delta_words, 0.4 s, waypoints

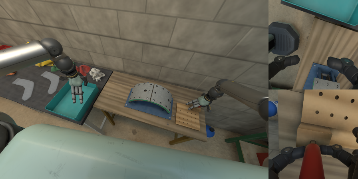R 547 780 346, 1 100 0, -100 1 4, 19, tips 0 -20 129, 23 77 145, 0 17 132, -23 84 143. L -341 555 374, 1 100 0, 7 0 100, 45, tips 0 33 129, 23 -103 129, 0 -31 131, -23 -102 130. Base. Head 10 56. Camera 1649, 0 83 56, 100 0 0

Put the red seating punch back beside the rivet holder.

R right 0 open 2t500499500i500500500m500501500 L right 0 tipaway 0 close 1t500500500i500500500m500499501r500500500 B500500500
